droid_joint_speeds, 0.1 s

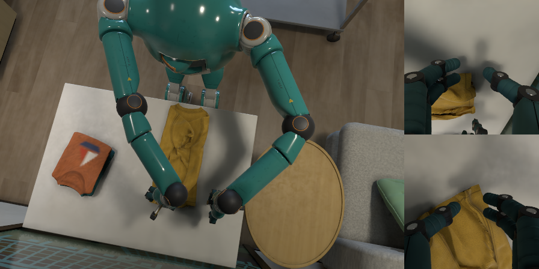R joints 120 7 -97 26 -89 89 -24, 649 -8 83, 15 -34 -93, -39 -88 26, 30, tips 0 -24 145, 12 23 146, -12 24 146. L joints 106 59 -81 75 -81 72 38, 638 193 87, 13 -16 -98, 99 0 13, 30, tips 0 24 145, 12 -23 146, -12 -23 147. Torso joints 405. Base. Camera 605 156 1179, -20 -4 -98, -17 99 -1

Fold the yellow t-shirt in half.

[0.00, 0.15, 0.15, 0.00, 0.16, 0.01, 0.43, 0.76, 0.000, 0.000, 0.000, 0.000, 0.000, 0.000, 0.000, 0.000, 0.000, 0.00, 0.01, 0.00, 0.01, 0.00, 0.00, 0.00, 0.76, 0.000, 0.000, 0.000, 0.000, 0.000, 0.000, 0.000, 0.000, 0.000, 0.000, 0.000, 0.000, 0.00]
